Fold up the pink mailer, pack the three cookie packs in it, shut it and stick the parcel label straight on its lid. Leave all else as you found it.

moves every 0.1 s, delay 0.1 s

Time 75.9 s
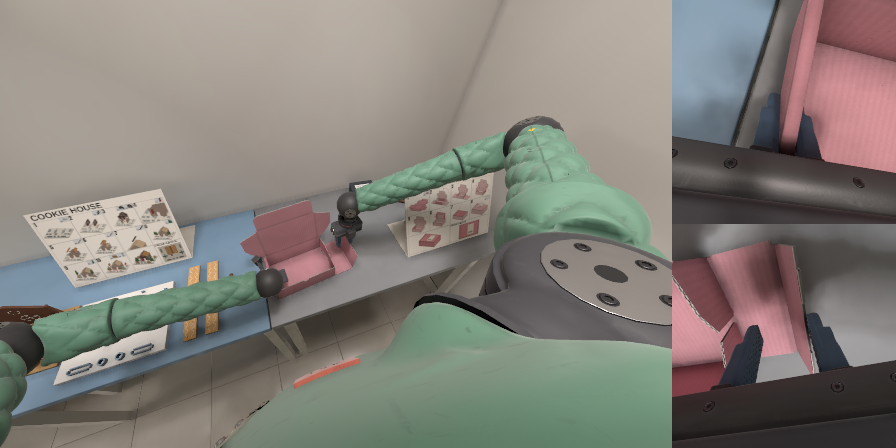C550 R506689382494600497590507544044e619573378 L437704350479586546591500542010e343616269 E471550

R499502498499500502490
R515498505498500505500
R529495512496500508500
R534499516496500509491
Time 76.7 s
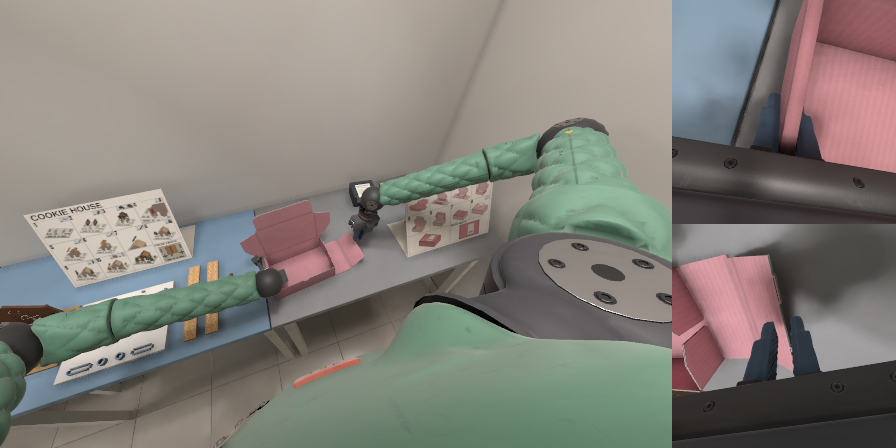C550 R523693391478597489587525543014e635570367 L436704350479586546591499542010e342616268 E471550

R505502502
hold
hold
hold
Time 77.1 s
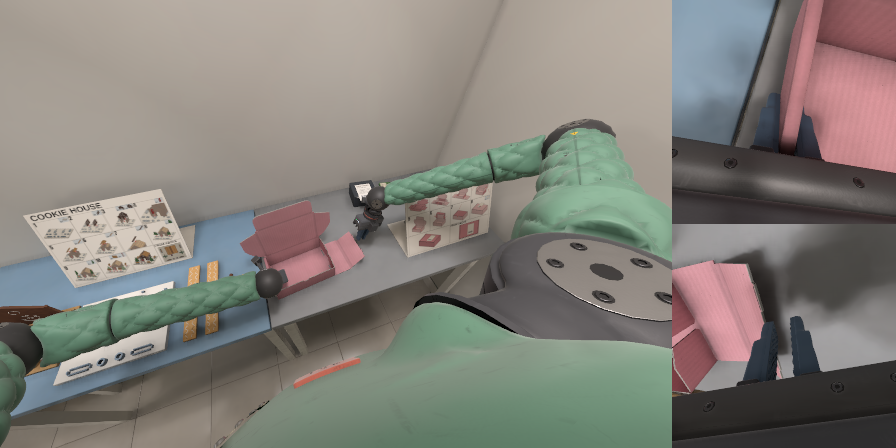C550 R525694392476596489587526542014e636570366 L437704350479586546591499542010e343616268 E471550

hold
R499515498497501506496
R497528497495501511500
R493521495498501511500
R487502493503502507512
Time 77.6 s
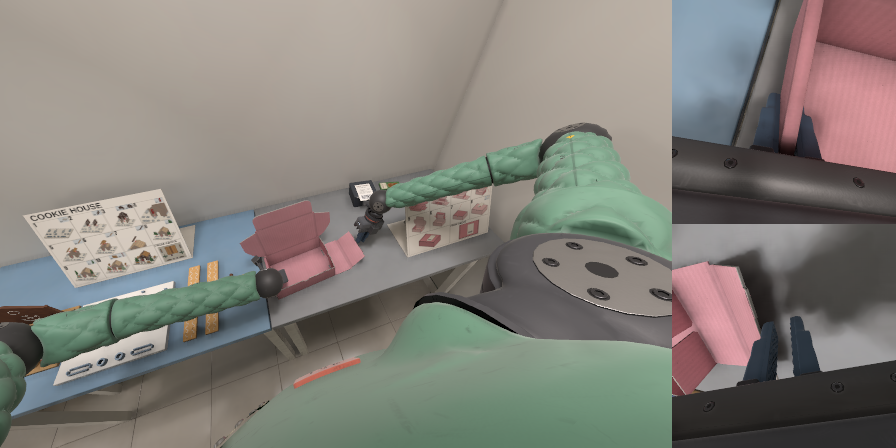C550 R524702392467593485584537540010e636574365 L437704350479586546591499542010e343616268 E471550

R486491492505503506500
R486487493506504507520
R487485494507504506500
R486483494507504505506
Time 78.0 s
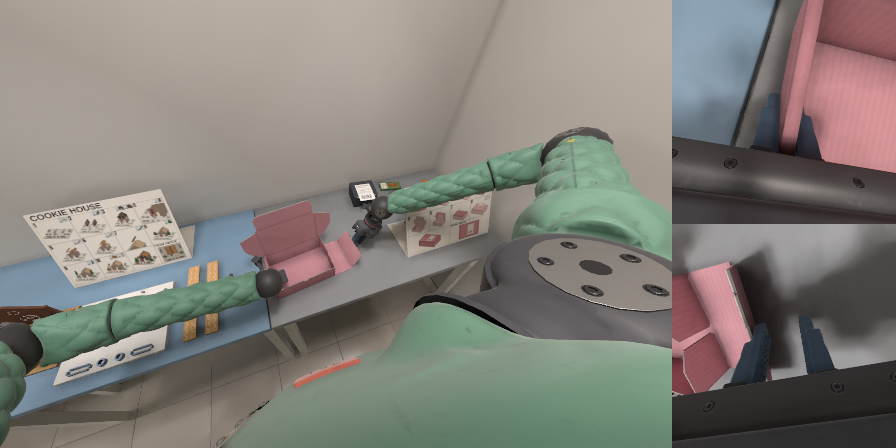C550 R518698389457590494582542539030e639573363 L437704350479586546591499542010e343616268 E471550

R484482493507504504500
R480481491508504504506
R476482488508504504500e497504502
R474483487507504504507
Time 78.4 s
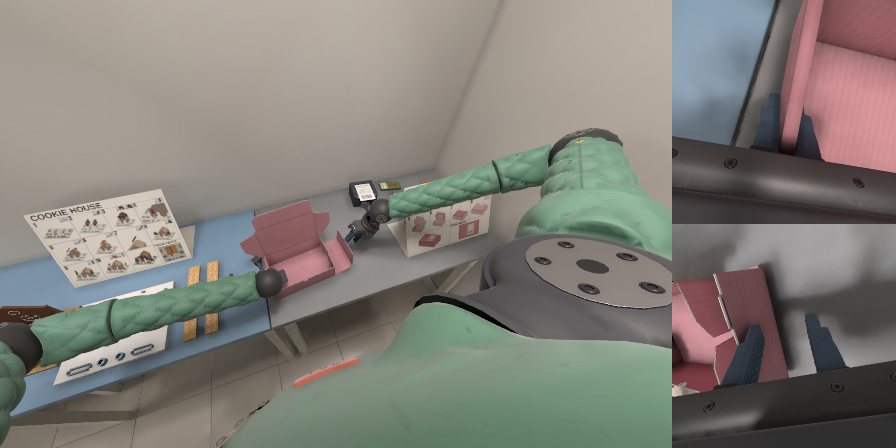C550 R511691386452587507582542539041e640574362 L436704350480586546591499542010e342616268 E471550

R470486486508504504500
R469491485508504504506
R470497485507503504500
R470501485507503505500
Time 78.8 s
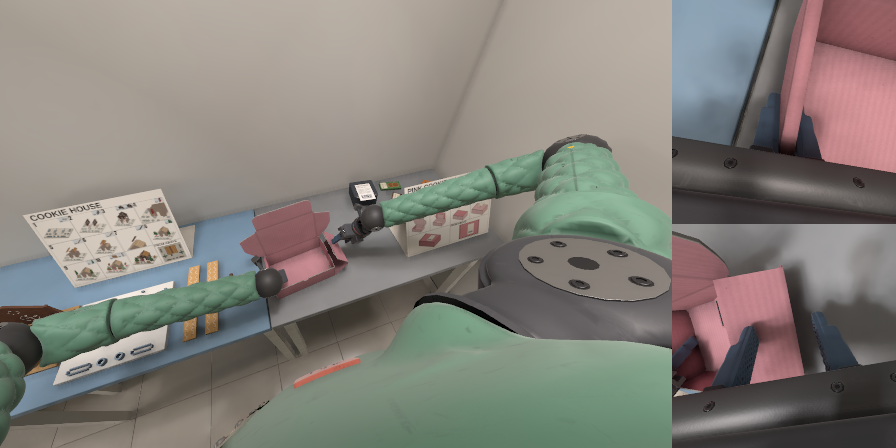C550 R499686381447583519582543539053e636581363 L437704350479586546591500542010e343616268 E471550

R473504486507504504500
R475505487507504503500e485526504
R478506489507503501500e481524506
R481508491507502497500
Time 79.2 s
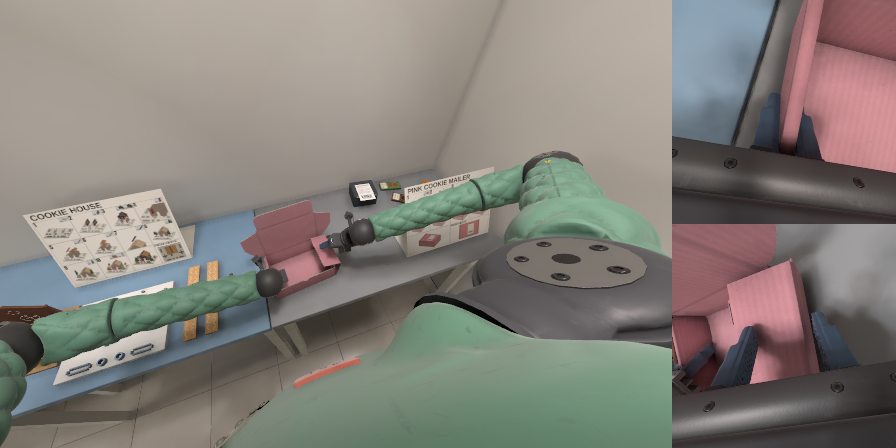C550 R488687376444577530581544539054e630592364 L437704350479586546591500542010e343616269 E471550

R487511493507501491500
R494513496508500486496
R497514498508500484500
R499515498508500483485
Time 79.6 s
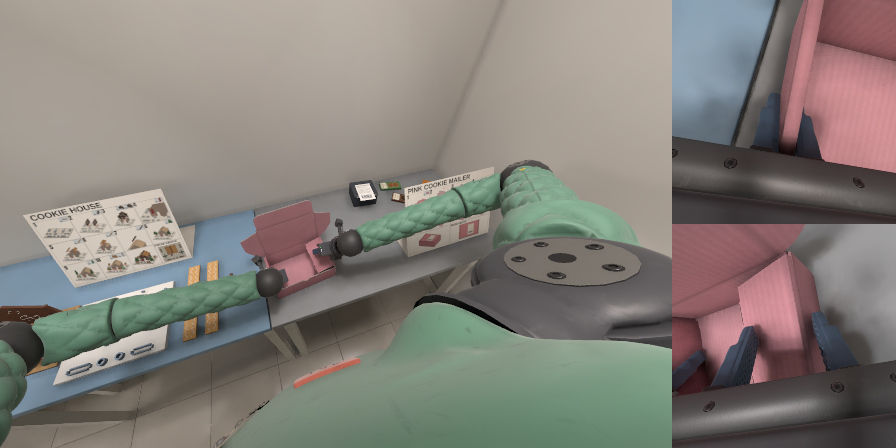C550 R484692374456580540587527542051e620599369 L437704350479586546591500542010e343616269 E471550

R499516499506500485500e471512512
R499516498505500487490e473512510
R501514500503500491490e484508506
R501513500501499496479e492506502
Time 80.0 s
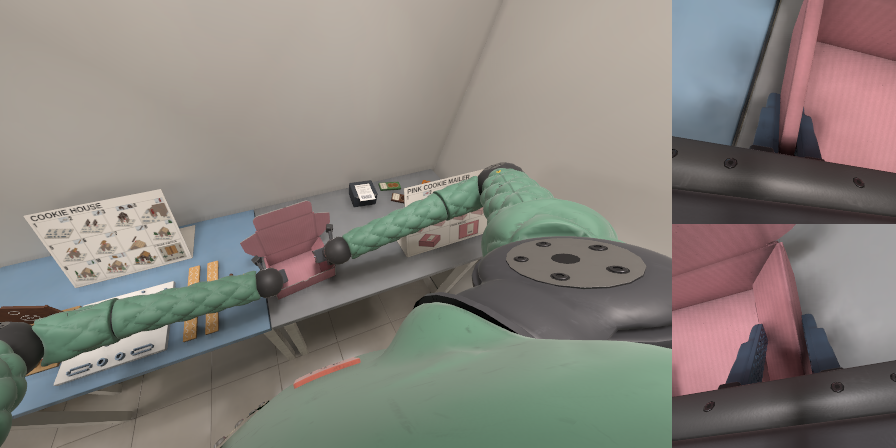C550 R485697375475583549591502542033e611603373 L436705350479586546591500542010e343617269 E471550

R504510501500499499500
R503509500499499500490
R502508500499500500491
R501506499499500500492
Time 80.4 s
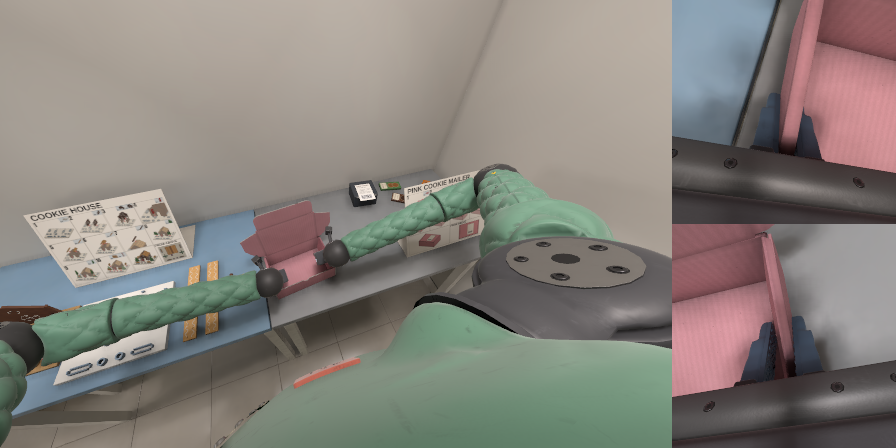C550 R487700376477583550590500543016e612604372 L437704350479586546591500542010e343616269 E471550

R501504500499499500483
hold
hold
hold
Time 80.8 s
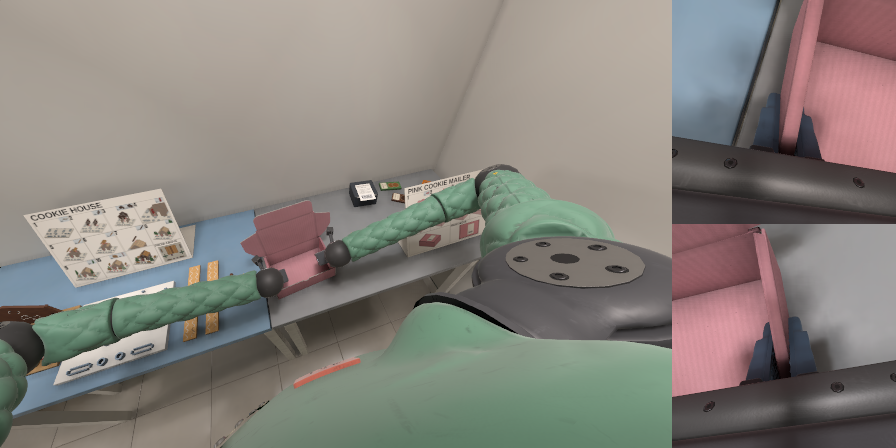C550 R488701376476583550590500543010e613603372 L437704350479586546591500542010e343616269 E471550

hold
hold
R498503498500500500505
R498505498
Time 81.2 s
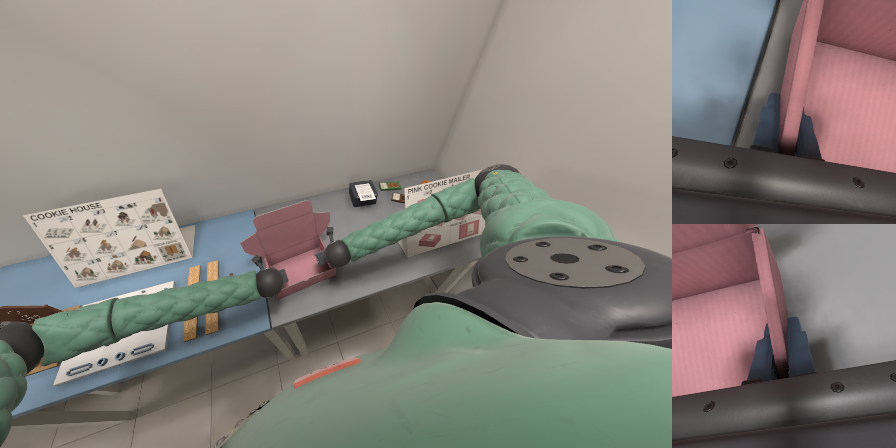C550 R488701376476583550590500543009e613604372 L437704350479586546591500542010e343616269 E471550

R498508498
R498512498
R498513498
R498515498
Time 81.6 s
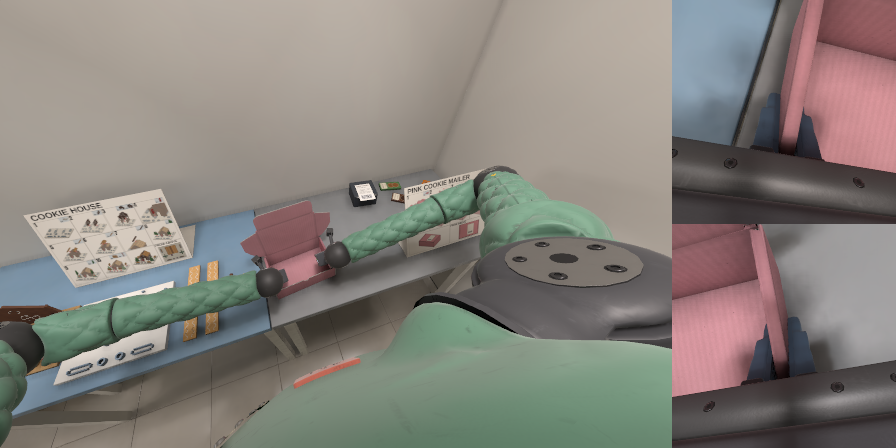C550 R488703377477583550590500543009e612605372 L436705350479586546591500542010e343616269 E471550

R498516498
R498516499
R498516499
R497516500
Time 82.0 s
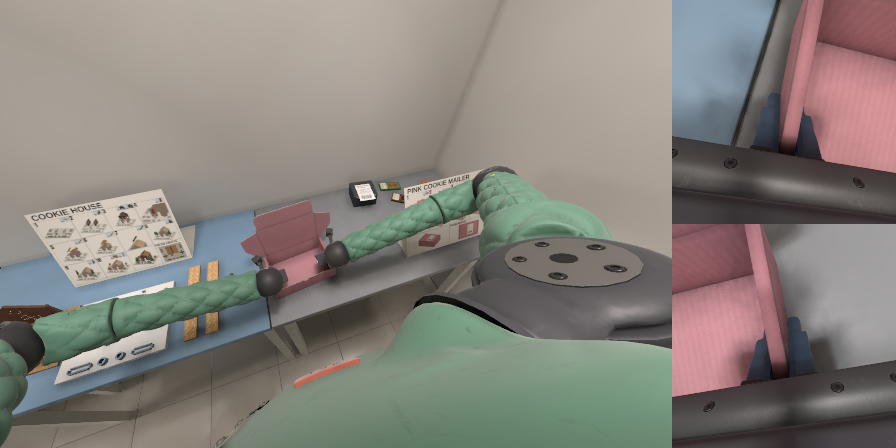C550 R488704377478585548590500543010e611605372 L436705351479587546591500542010e343617270 E471550

hold
R497515500
hold
hold
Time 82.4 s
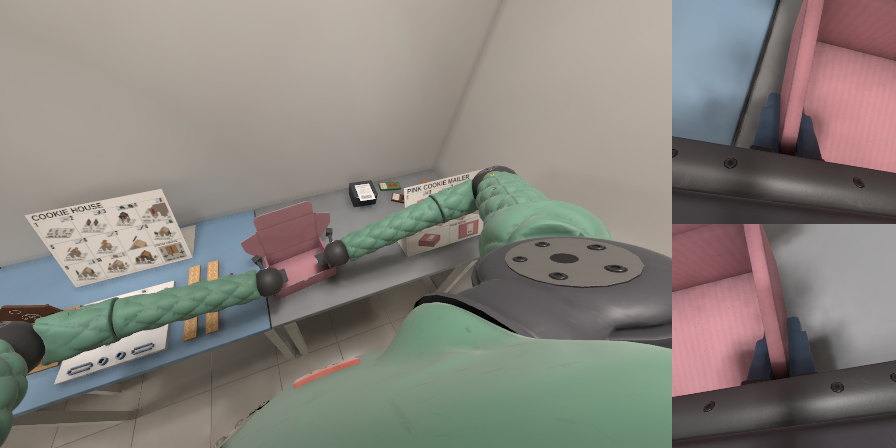C550 R488704377478586547590500543009e611605373 L436705351479587546591500542010e343617270 E471550

R497508500502500501500e496504501 L498507500503500501500
R498502500501500501500e497500502 L500502499501500500500
R499501507501500501500 L502501505501500500500
R500501515 L504501513
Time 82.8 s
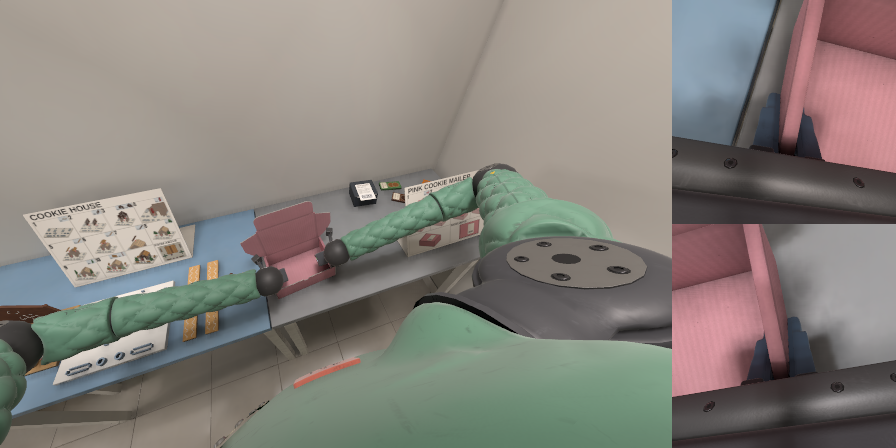C550 R489704376479587545590500543009e612603372 L437704350479587544590500543010e344616269 E471550

R504501523502499501500 L507501521502500501500e513500517
R506501530 L510501527e516500521
R508501535502499501500 L511501532502499500500e518502521
R507501536 L510501532e518503520
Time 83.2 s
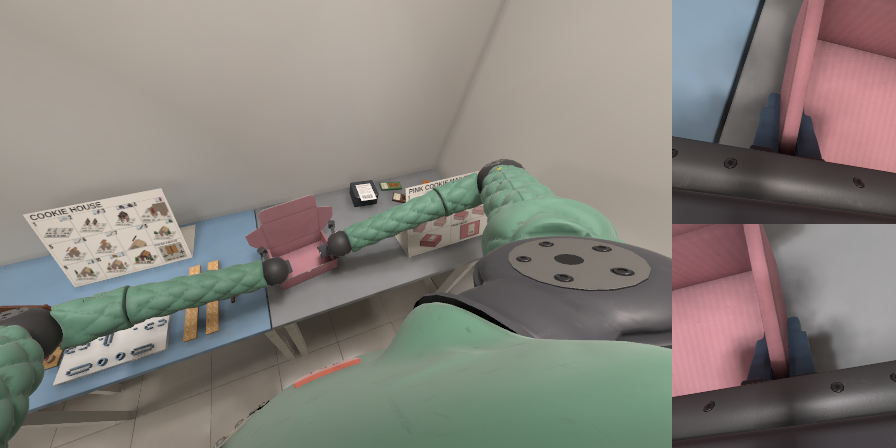C550 R491704388478586545589500545009e615599372 L441704361478587544590501544010e350616277 E471550

R506501535502499501500 L509501532502499500500e518502520
R505501535 L509501532e519503520
R505501535502499501500 L509501531502499500500e519503519
R505501534 L509501530e520503519
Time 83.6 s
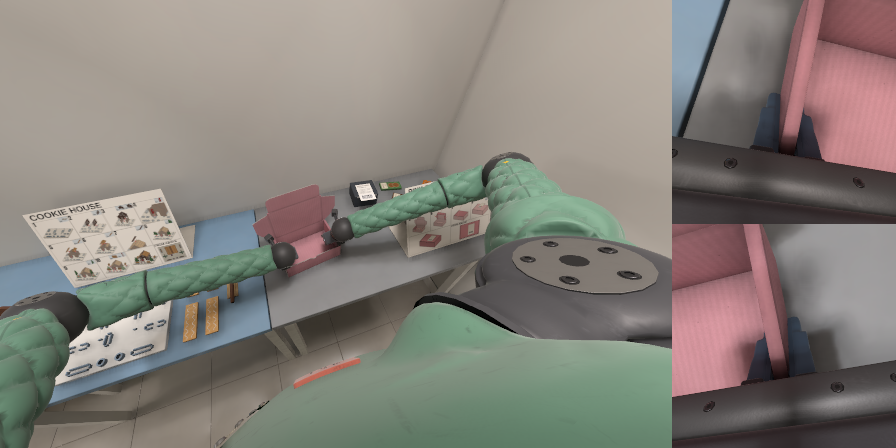C550 R494704402477587544588500547009e616594373 L444704374477587543589501546010e357616285 E471550

R505501528502500501500 L508501526e517502516
R503501520 L506501518502500500500e513502511
R501501511502500501500 L504501510
R499501504
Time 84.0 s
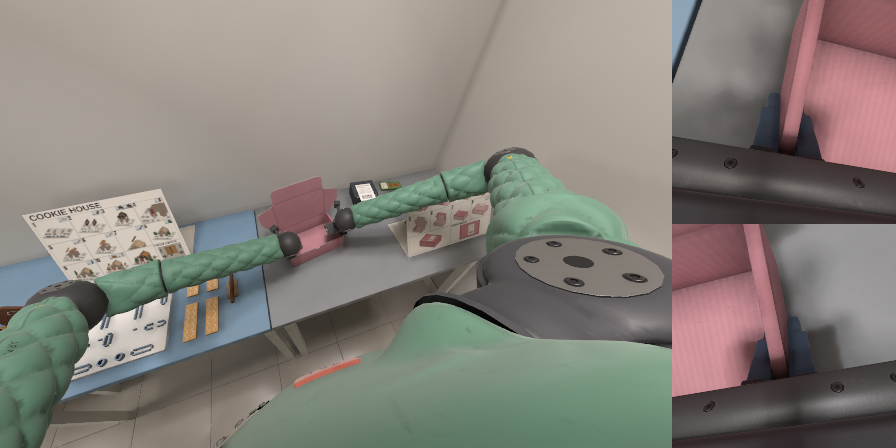C550 R496704411476587544588500547009e616592373 L446705382477588542588501547010e361616289 E471550

hold
hold
R498503500503500502517 L499502501505500502517
R498504499505500503500 L498502503507500503500
R499503499 L498502503
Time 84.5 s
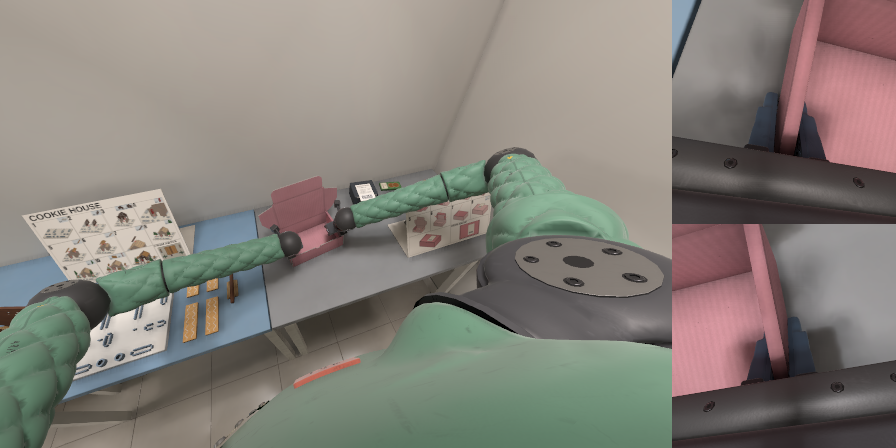C550 R496704412476585546588500548021e617592373 L446704383475586545588500547027e361617289 E471550

R500499498502501502500 L499499501
R502484494496501498500 L501485497496500498500
R504465490489500494500 L503468493490500494500e492482506
R505452489485500492500 L504456490487500492500e490475508
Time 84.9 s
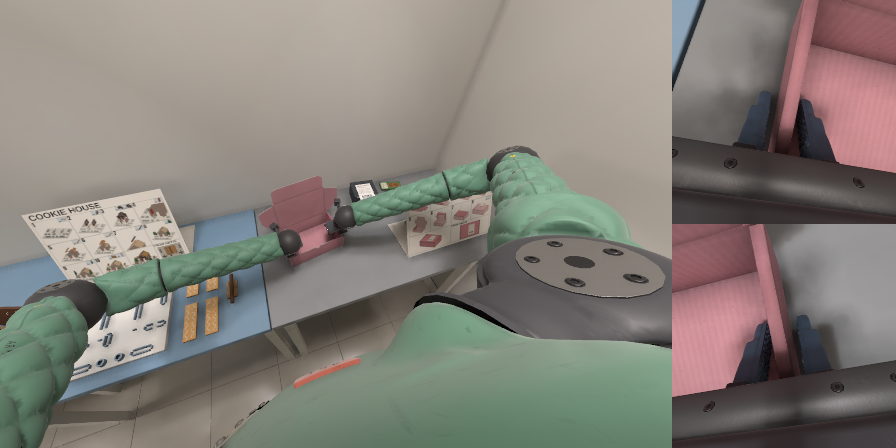C551 R497697409479590539588500547026e618587373 L446698382479589540588500547027e359613289 E471550

R507451488484500491512 L503454487486500492500e491477507
R515456495484500491500 L500454488485503492500e490478504
R525465505484500492535 L494456489486506492504e487477501
R534478518486500493500 L485462492490510493500
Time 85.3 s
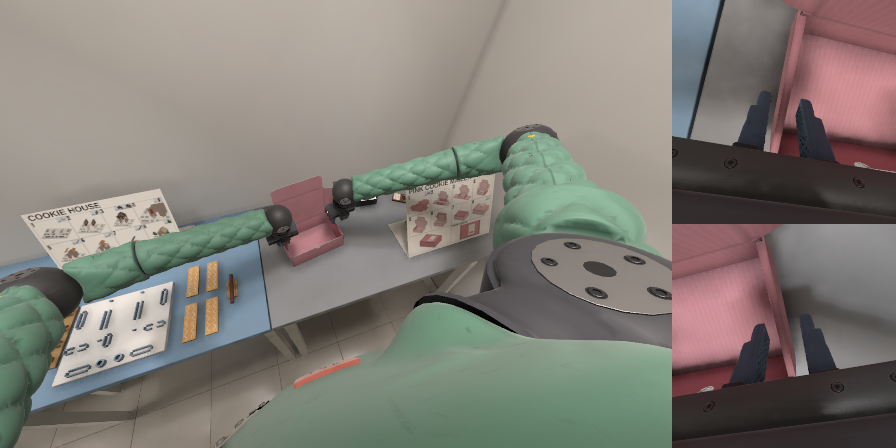C550 R503680408490598518588500547053e622575374 L446679377490597521590500543027e353603290 E471550

R541488527488500494527 L478468494494514494507
R544493530490499494500e508488497 L473473494495516495500
R544495529492497495504 L473474495496516495500
R546498528495493497500 L471474494496516495500
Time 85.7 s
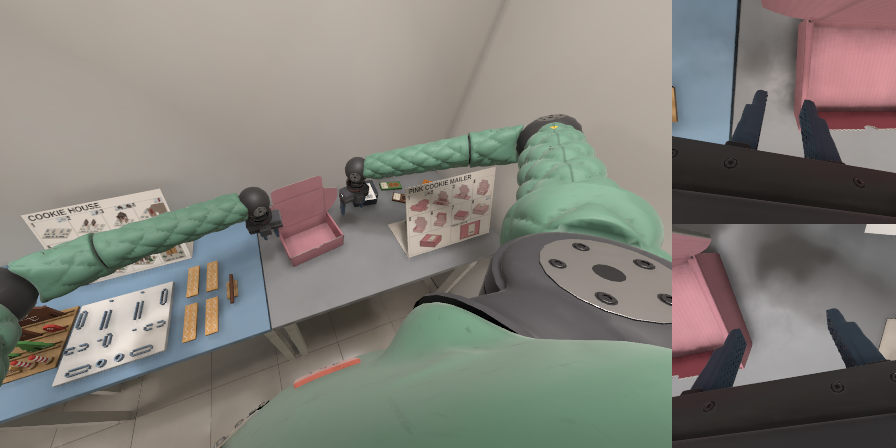C551 R521677420498600502587500549084e628569371 L436667375502599514597495522034e343593282 E471550

R546501524498489498500 L473476494497516495505
R549502524499487499500 L472474494497516496500
R549503525500486500503e510496493 L474476494497515496500e487483490
R547504524500485500500e507496495 L484485496498510497500
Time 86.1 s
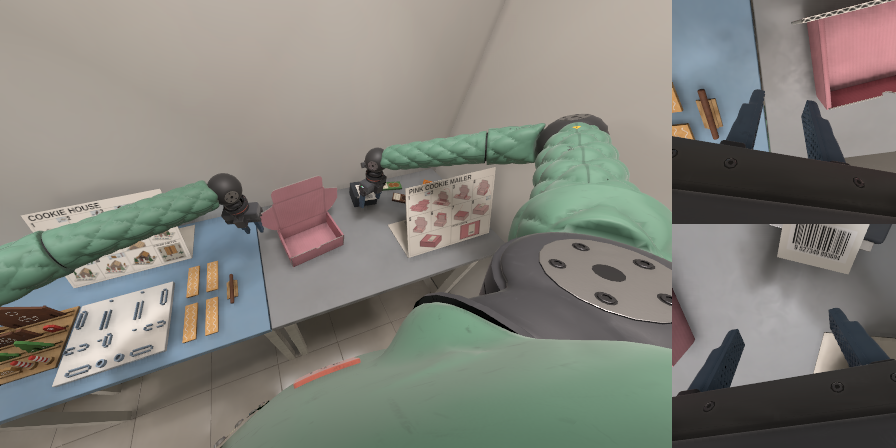C550 R542678432499600500577501564087e636567366 L425657373511599508599489499039e334586275 E471550

R547503525501485500500
R548504524501485499500
R549504525500485499503
R548503525500485500500
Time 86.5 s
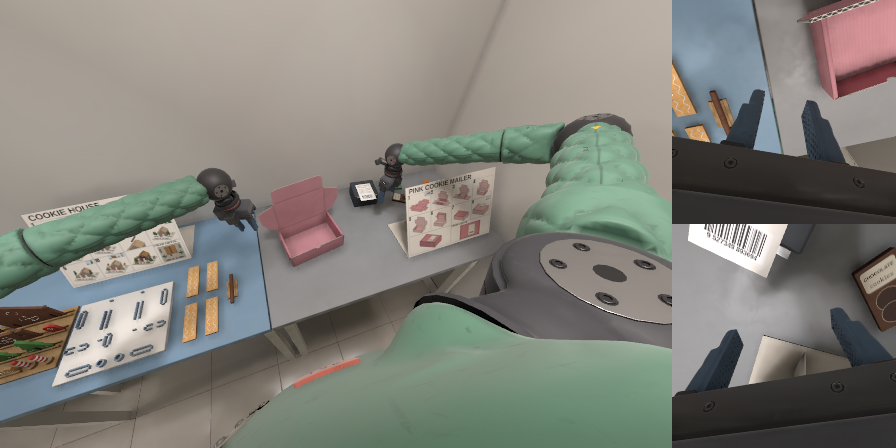C551 R563680443500600500560500580090e641566361 L423656373512599507599488496039e333584274 E471550

R546503523501486500500e499500501
R548503523501486500500
R546502524501485500503
R548503524500485499500
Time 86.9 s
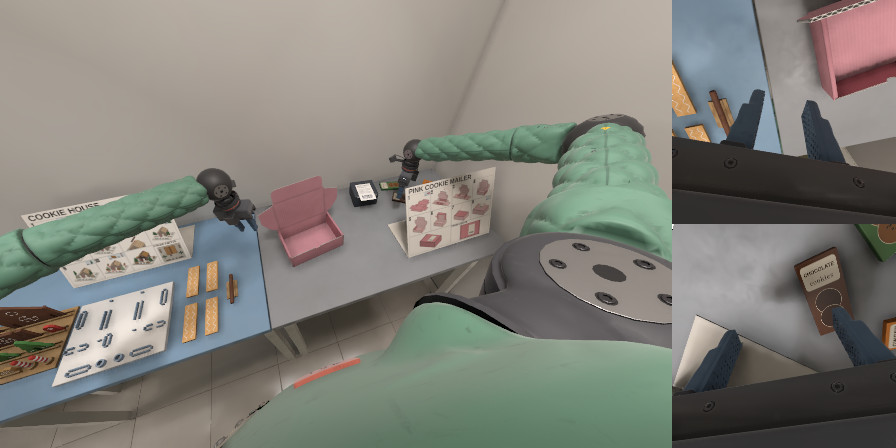C551 R583682454499600500541500591093e643565359 L423656373512599507599488496039e333584274 E471550

R543503522500487499500
R526500513501492500500
R509499504
hold
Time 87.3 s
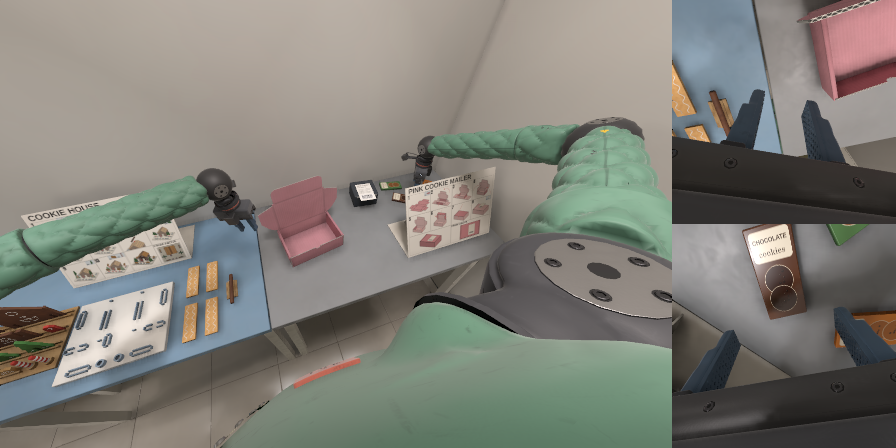C551 R595684460499600500529500596093e643566358 L423656373512599507599488496039e333584274 E471550

hold
hold
R500498498
R500498498
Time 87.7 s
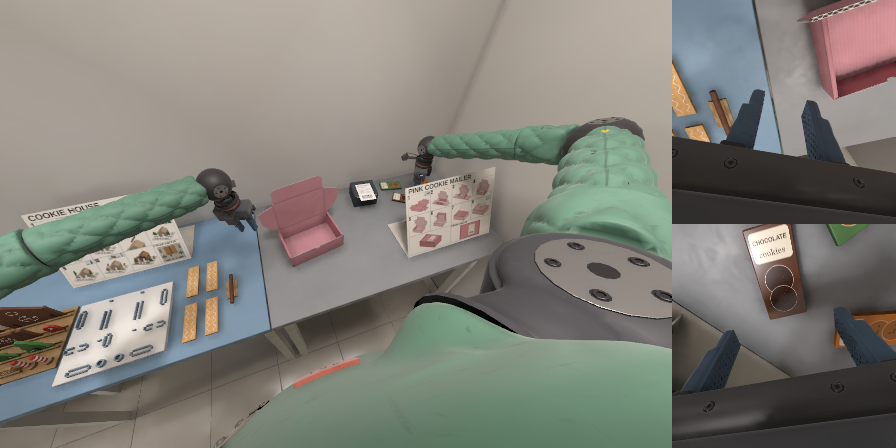C551 R595684460500600500529500596093e643566359 L423656373512599507599488496039e333584274 E471550

hold
R500498498
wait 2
R487515502500500500491
R475534505500500500489e465521528
R476546505
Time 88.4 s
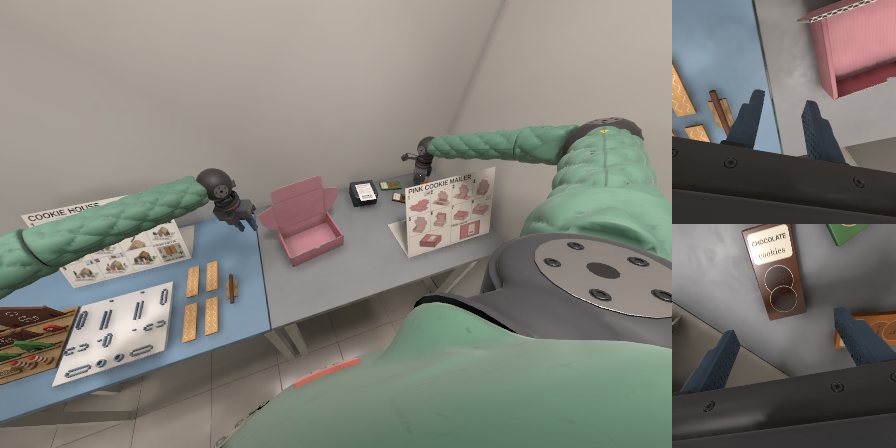C550 R591689461499600500529500596090e638570364 L422655373512599507599488496039e333585275 E471550

R489544503
R496534499
R499516498
R500502498
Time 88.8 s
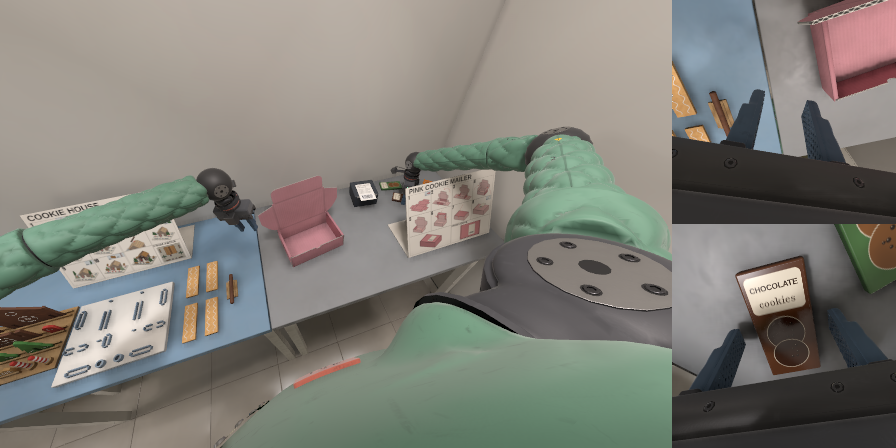C551 R588706462500600500529500596082e632576366 L423656373512599507599488496039e334584273 E471550

hold
hold
R499499499500500500469
hold
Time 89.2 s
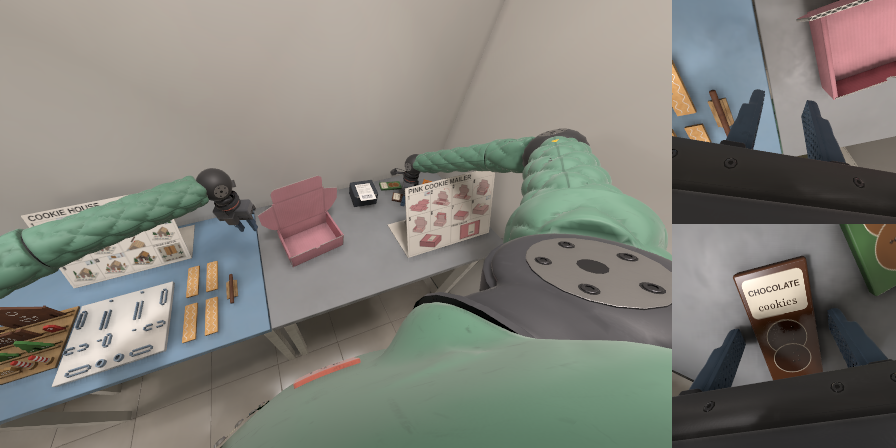C550 R587706462499600500529500596082e631577367 L423655373512599507599488496039e333584274 E471550

hold
hold
hold
hold
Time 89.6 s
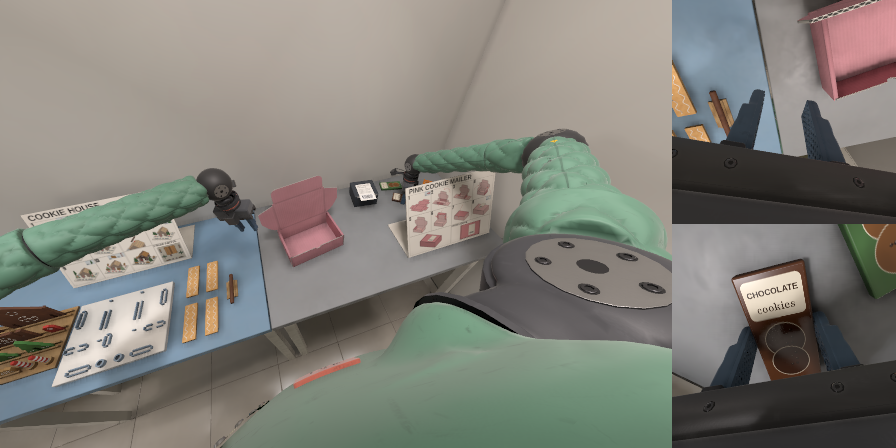C551 R587706462499600500529500596055e631577367 L423656373512599507599488496039e333584274 E471550

hold
R500475498
R499453498
R496443496500501500500e510480496
R489447492500503500500e507482497
